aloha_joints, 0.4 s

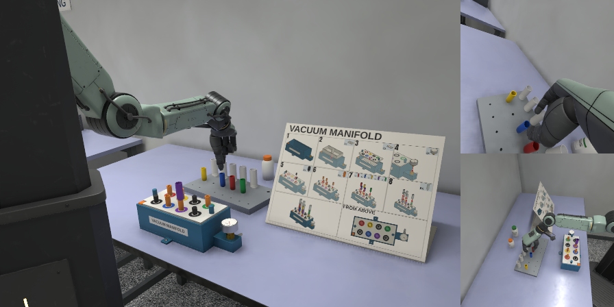R joints 63 27 62 25 -55 -40, 465 -549 111, 6 -4 -100, 86 -51 7, 17, tips 19 31 148, 20 81 150, 8 52 89, -13 48 80. Torso joints 806. Base. Camera -722 -107 545, 88 -35 -31, -39 -92 -6
[1.093, 0.466, 1.086, 0.434, -0.961, -0.694, 0.15, 0.019, 0.031, 0.148, 0.020, 0.081, 0.150, 0.008, 0.052, 0.089, -0.013, 0.048, 0.080, 0.806, 0.000, 0.000, 0.000]

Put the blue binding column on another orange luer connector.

[1.094, 0.481, 0.980, 0.469, -0.884, -0.754, 0.15, 0.020, 0.031, 0.148, 0.020, 0.080, 0.150, 0.007, 0.052, 0.089, -0.013, 0.048, 0.080, 0.806, 0.000, 0.000, 0.000]
